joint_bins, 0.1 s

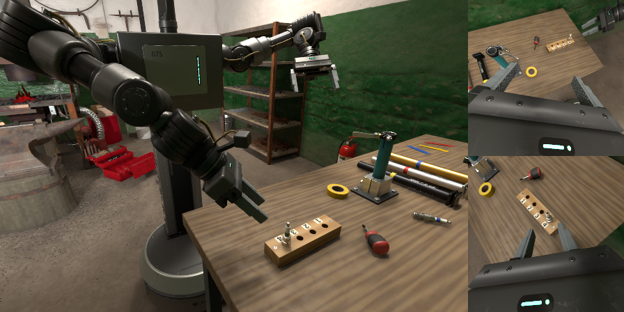R joints 98 11 -125 76 -15 10 -77, 678 23 122, 29 63 -72, 90 -44 -1, 46. L joints 2 108 11 143 -42 -7 -61, 447 356 307, 68 -32 -66, -49 -87 -9, 110. Torso joints 690. Camera 1005 -179 396, -84 38 -39, 42 91 -1

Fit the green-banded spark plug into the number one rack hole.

125 125 128 121 128 130 127 94 128 128 128 128 128 128 128 255 128
